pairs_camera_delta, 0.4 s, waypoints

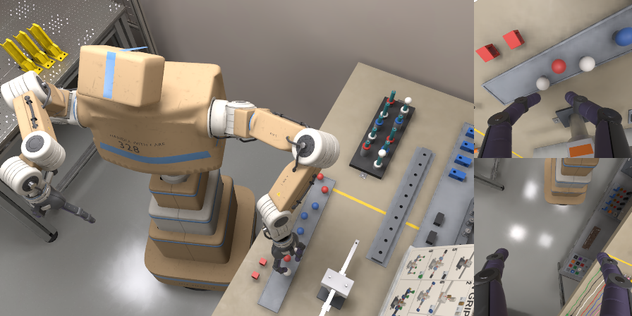R -452 153 1234, 8 49 87, 99 8 -14, 126, tips 0 -74 146, 0 74 147. L 167 327 1461, 24 63 73, 78 -58 24, 35, tips 0 26 146, 0 -26 146. Base. Camera 2365, -8 -49 -87

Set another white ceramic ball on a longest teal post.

R: position x=+1 y=-1 z=+0 rotation rx=+0.0 ry=+0.0 rz=+0.0 index index_x=+0 index_y=+0 index_z=+0 | L: position x=-10 y=+16 z=+4 rotation rx=-0.6 ry=+0.5 rz=+0.9 thumb thumb_x=+0 thumb_y=+1 thumb_z=+0 index index_x=+0 index_y=+0 index_z=+0 | base forward=+0 left=+0 turn_left=+0.0
